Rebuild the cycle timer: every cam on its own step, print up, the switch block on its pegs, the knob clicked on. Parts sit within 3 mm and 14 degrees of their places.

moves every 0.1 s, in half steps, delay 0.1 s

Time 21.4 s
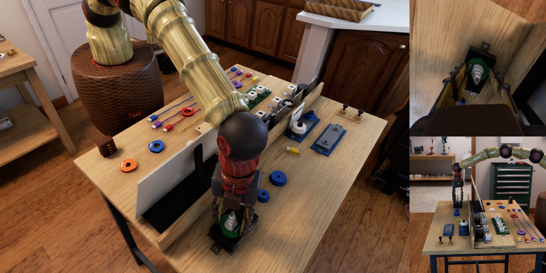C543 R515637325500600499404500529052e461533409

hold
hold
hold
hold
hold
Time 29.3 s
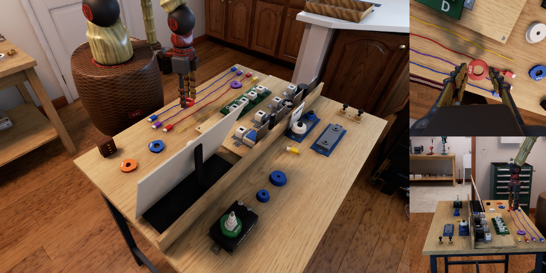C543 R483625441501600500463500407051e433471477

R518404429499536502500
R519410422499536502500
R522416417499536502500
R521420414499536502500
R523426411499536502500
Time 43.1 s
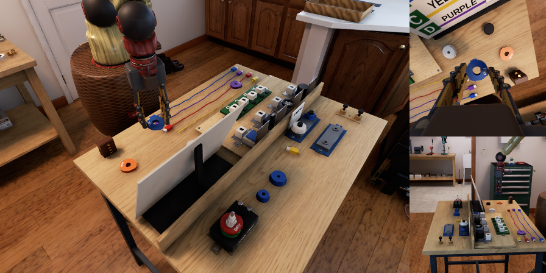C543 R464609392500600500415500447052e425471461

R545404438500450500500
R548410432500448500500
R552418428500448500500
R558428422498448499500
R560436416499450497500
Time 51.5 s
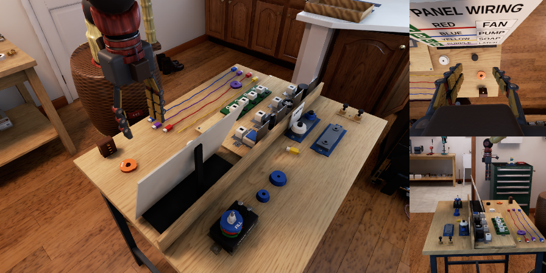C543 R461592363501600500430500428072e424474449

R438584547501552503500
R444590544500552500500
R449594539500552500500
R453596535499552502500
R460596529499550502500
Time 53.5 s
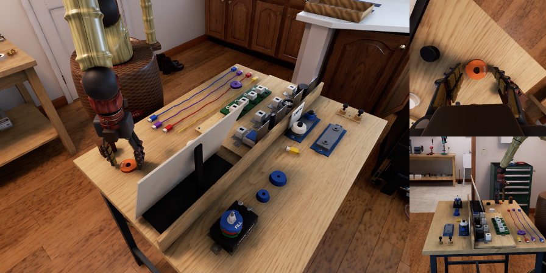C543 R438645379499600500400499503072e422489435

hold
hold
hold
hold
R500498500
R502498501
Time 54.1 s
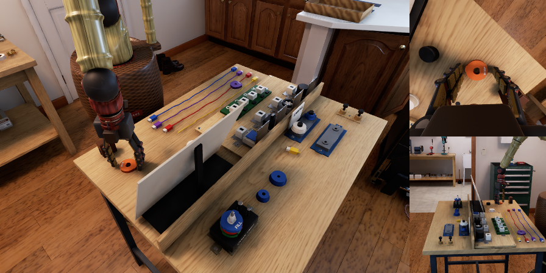C543 R438645379499600500400499503072e422489435

hold
hold
hold
R499496502501498498468
hold
hold
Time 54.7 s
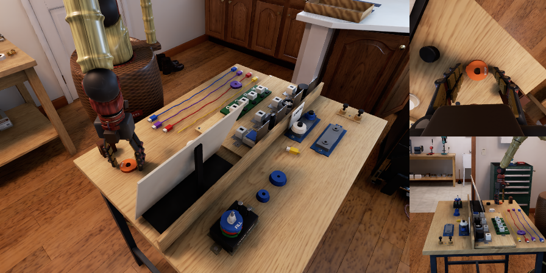C543 R438645379500600500400500502072e422489435

hold
hold
hold
hold
hold
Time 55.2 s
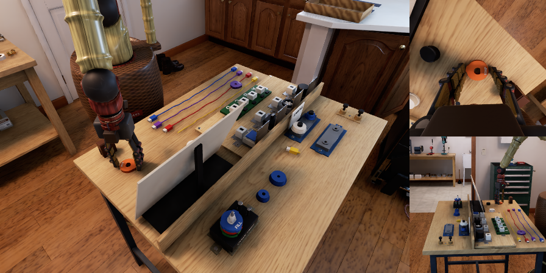C543 R438645379500600500400500502054e422489435

hold
hold
hold
hold
hold
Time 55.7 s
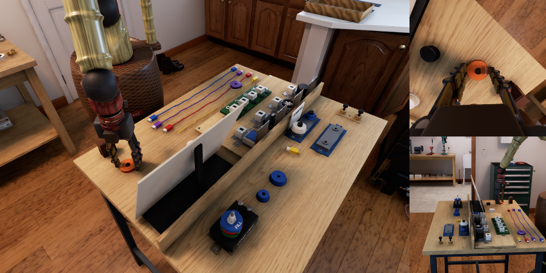C543 R438645379500600500400500502052e422489435

hold
R499476502498496499500
R500450500498488499500
R504418496500472500500
R511396492502458501500
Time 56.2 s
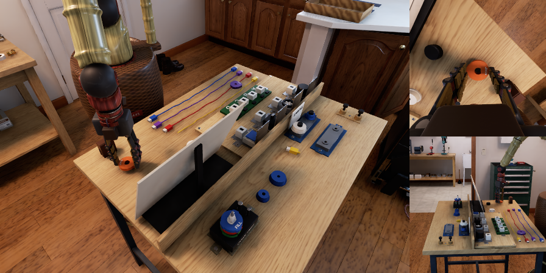C543 R438638379501600500400500495052e420484441

R523386485502450501500
R531386478500448500500
R541390472500448500500
R549392465500448500500
R557398459502448501500
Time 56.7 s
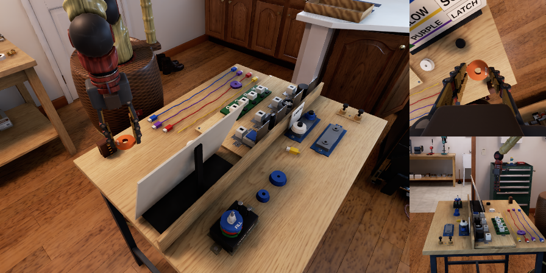C543 R446609373500600499413500451052e420474451

R561404455503448499500
R567414451501446498500
R574420448499446497500
R579428446500448500500
R582434441500448500500
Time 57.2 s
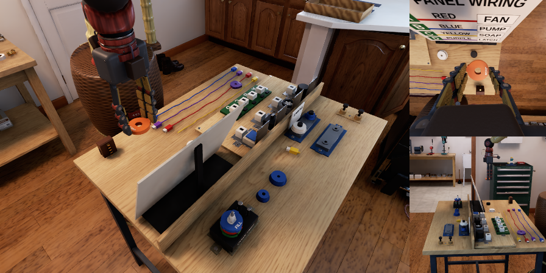C543 R464586360500600500447500415052e427475447

R588448437499448497500
R590458433499448497500
R593474433499448497500
R595492432499448497500
R594516433498448499500
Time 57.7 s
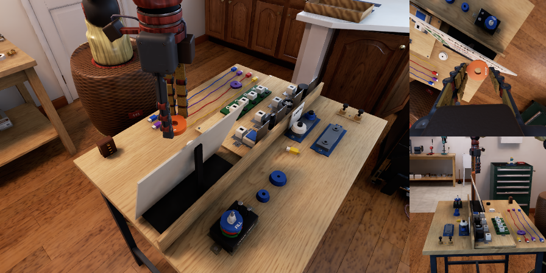C543 R486575344500600501488501401052e438484435

R588538437498446499500
R577564445499446497500
R564584454497448496500
R547600465497448496500
R532608476499448497500
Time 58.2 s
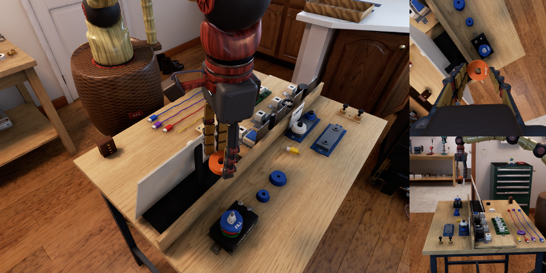C543 R510590327499600501541501409052e456514415

R519612485499450497500
R511606492499454497500
R504584497499466497500
R499558502498478499500
R496526503498490499500
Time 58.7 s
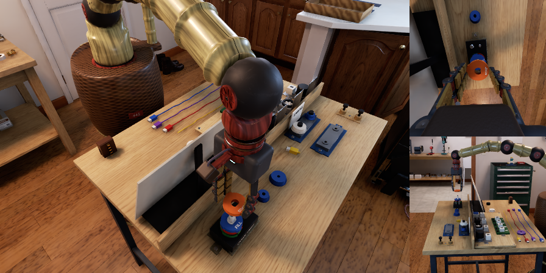C543 R515616323500600501573501432052e459527411

hold
hold
hold
hold
R495498502
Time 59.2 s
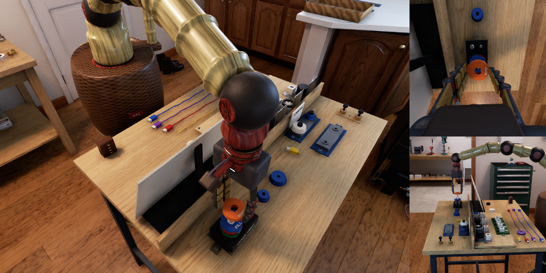C543 R515618323500600500575500434052e459527411

hold
hold
hold
R494502504
R493508505500498500500
R496516504
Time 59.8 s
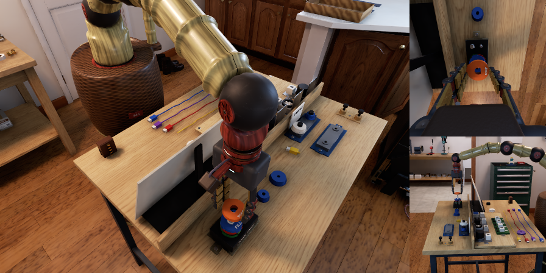C543 R515619323500600500575500434052e459527411

R496518503
R496522503
R496522503
R496518503
R496512503
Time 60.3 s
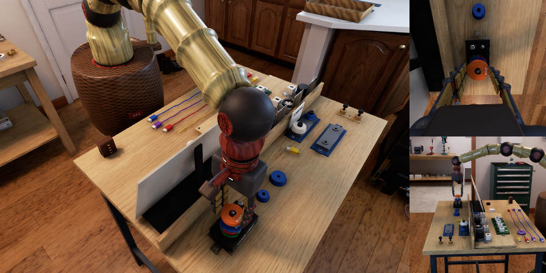C543 R515626324500600500575500434052e460530410

R496508503
R496510503
R496510503
R496508503
hold
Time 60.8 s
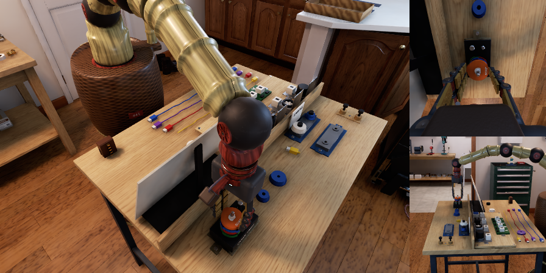C543 R515629324500600500575500434052e460531410

R496502503
hold
hold
R496496503
hold
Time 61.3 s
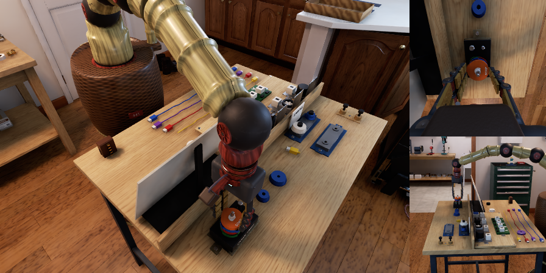C543 R515629324500600500575500434052e460531410

hold
hold
R496498503498500499514
hold
R496496503500500500500
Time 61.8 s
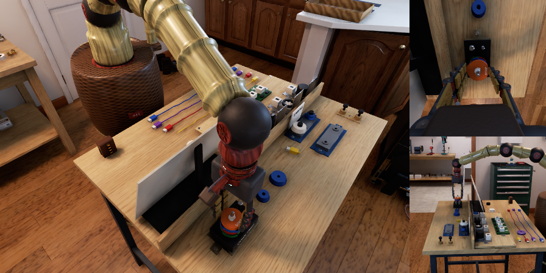C543 R515629324500600499575500434052e460530410

hold
R497496501
hold
hold
hold
hold
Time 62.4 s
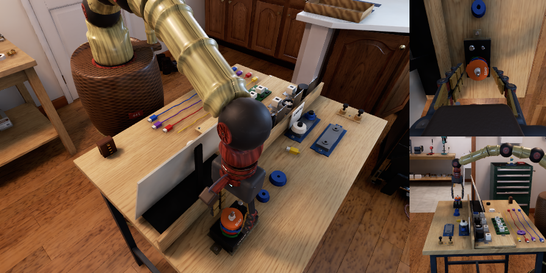C543 R515629324500600500575500434066e460530410

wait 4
R496494503
hold
hold
hold
R496476503
R500454504500500500505
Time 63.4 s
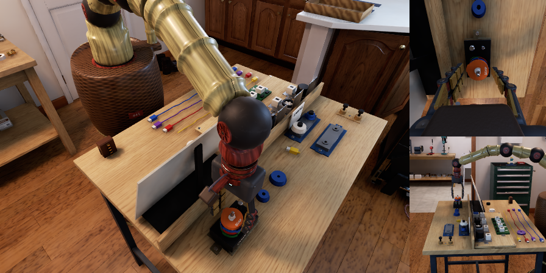C543 R515629324500600500575500434066e460530410

R516430517500494500500
R536426536500486500500
R560436559500480500500
R572460579502476501500
R577476591502474501500
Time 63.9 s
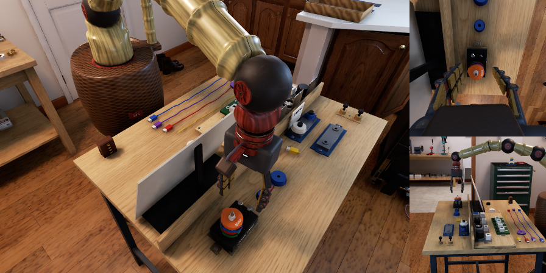C543 R522614331500600500581500441071e462522416

R575480596501474498500
R566482601501474498500
R558482606501474498500
R552486609501474498500
R549490612500472500500
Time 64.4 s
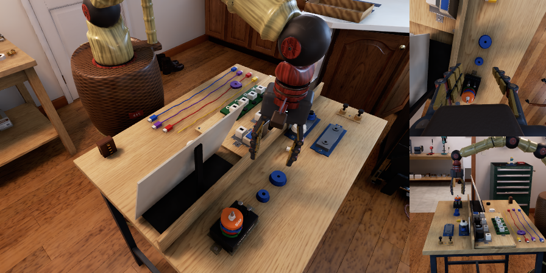C543 R544609360500600500594500465071e472509433

R541492615502474501500
R535494616503474499500
R525498618503474499500
R519498622500474500500
R512500623500474500500
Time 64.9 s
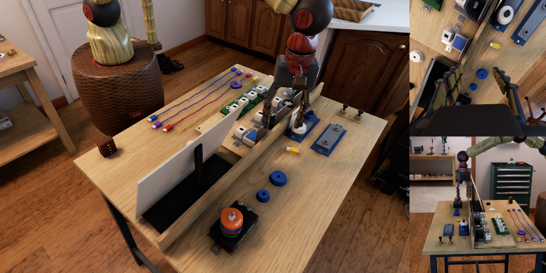C543 R554609391500600500599500489071e474499450

R506502622503474499500
R497506622503474499500
R492508622502474501500
R485510622502474501500
R480514620503474499500
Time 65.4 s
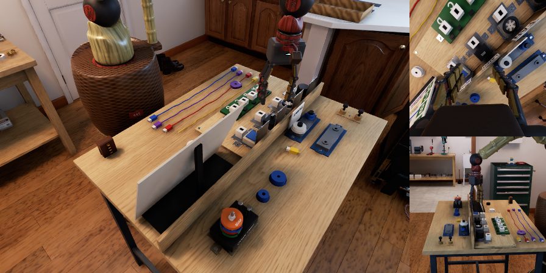C543 R556611421500600499599500511072e472492464

R473516619503474499500
R470518617502474501500
R466520615502472501500
R463524613502474501500
R458530613502474501500
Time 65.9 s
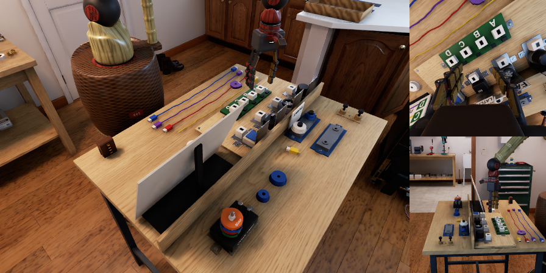C543 R549616453500600500593500536071e468485479

R456532610503474499500
R455538607503474499500
R456544604500474500500
R460554596500474500500
R467560587502476501500
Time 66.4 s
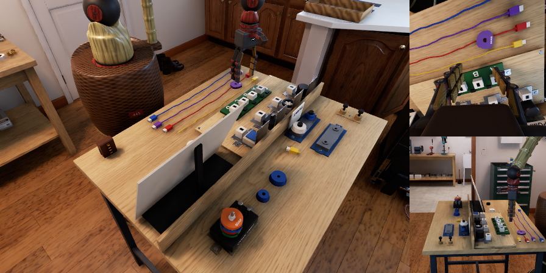C543 R539627483500600499582500558071e465483491

R480552562502482501500
R492538538503488499500
R495518518503494499500
hold
hold
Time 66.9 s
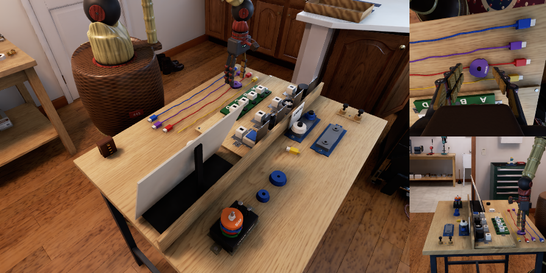C543 R534640498500600500572501569072e469488498

hold
R499496502
hold
R500496500
R500496500
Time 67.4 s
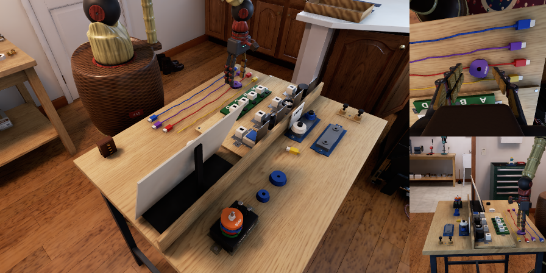C543 R534639498500600500572500569071e469488498

hold
hold
R499508502500498500500
R500520504
R500526504500498500500
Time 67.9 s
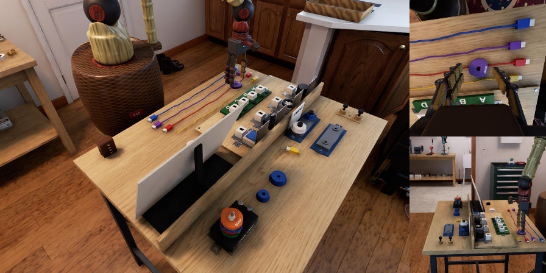C543 R535641498500600500572500570071e471490498

R499522502
R497510501
hold
hold
hold
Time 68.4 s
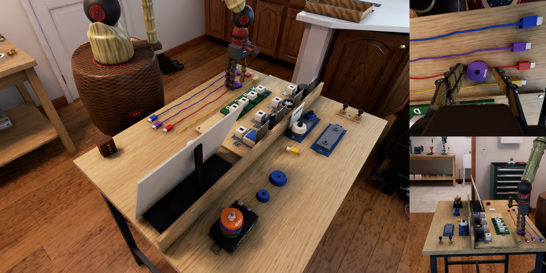C543 R535645498500600500571500570072e472492498

hold
hold
R496496500
R496496500
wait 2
R497498501500500500468
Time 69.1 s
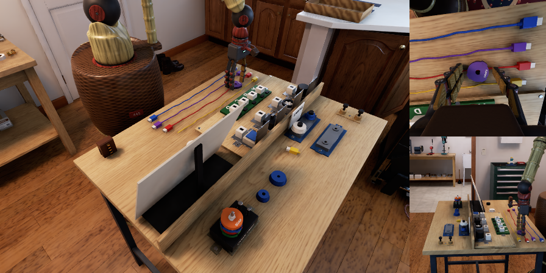C543 R535645498500600500571500570071e472491498

hold
hold
hold
hold
hold
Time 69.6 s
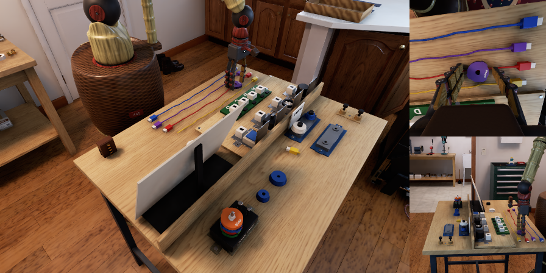C543 R535645498499600500571500570064e472492498

hold
hold
hold
hold
hold
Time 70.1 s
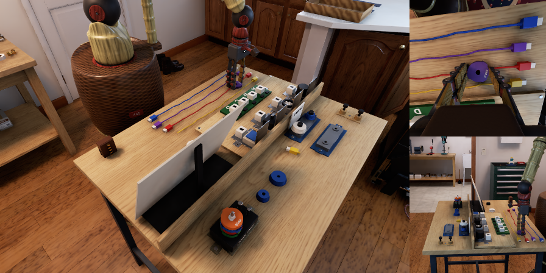C543 R535645498499600500571500570052e472492498

hold
hold
hold
R499474497
R504450493500504500500
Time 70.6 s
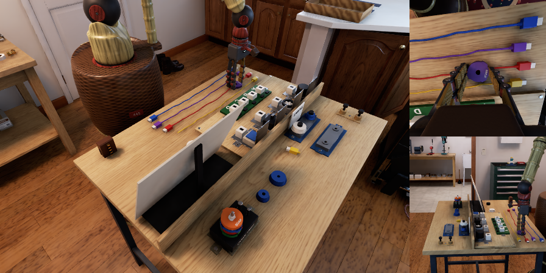C543 R535644498499600500571500570052e472491498

R516426472501512498500
R529420447500520500500
R542424425500522500500
R548438410499522502500
R548450401497522501500
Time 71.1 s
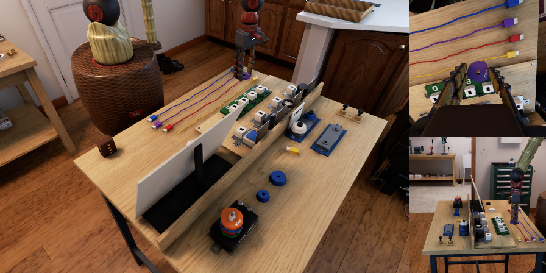C543 R544625483500600501582500557052e467485491

R544456396498522499500
R538460394498522499500
R533462391498522499500
R527468388498524499500
R522472386498524499500
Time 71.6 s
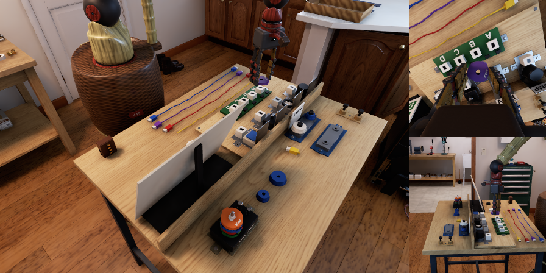C543 R555616453500600501592500539052e471487478

R517476383498522499500
R512478383498522499500
R508480383498522499500
R502482382498522499500
R495484381498522499500
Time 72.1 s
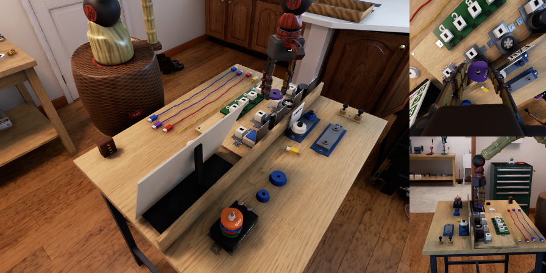C543 R558611421500600501598500519052e474493462

R488486382497522501500
R483486384497522501500
R478490384498522499500
R472492383498522499500
R464494385498522499500
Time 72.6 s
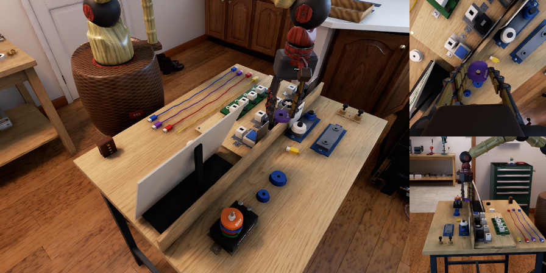C543 R554609388499600501600501498052e474502446

R459494387498524499500
R455496390498524499500
R450498391498522499500
R444502393497522501500
R438502397497522501500
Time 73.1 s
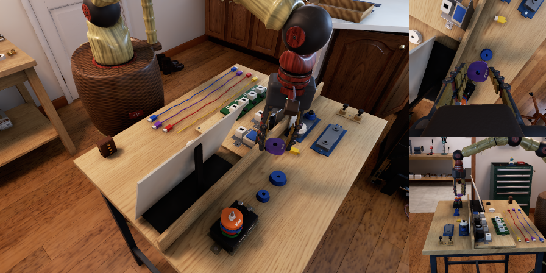C543 R543609361500600501598500479052e471509433

R434506399498522499500
R430508404498522499500
R424512407498522499500
R423516414498522499500
R428522425498520499500
